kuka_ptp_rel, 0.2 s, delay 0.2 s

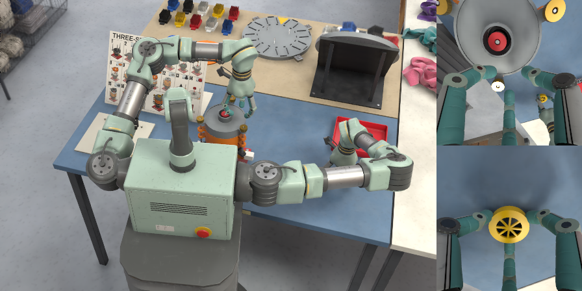R joints 90 80 -112 104 -119 82 -99, 382 -495 815, 0 0 -100, 18 -98 0, 53, tips 0 -35 146, 28 18 145, -30 18 145. L joints 114 -5 -92 83 -101 108 46, 417 -126 1077, 0 0 -100, 99 -12 0, 42, tips 0 29 147, 25 -15 146, -25 -14 147. Torso joints 342. Base. Camera -789 -188 2211, 67 8 -74, 11 -99 0

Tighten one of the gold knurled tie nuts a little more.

R: GRIP(37.8)
R: SET_index({index_x 0.6, index_y -1.0, index_z 0.5})
L: PTP_REL {A1 -0.96, A2 -0.79, A3 1.49, A4 1.86, A5 -1.51, A6 0.79, A7 23.67}
L: GRIP(42.0)
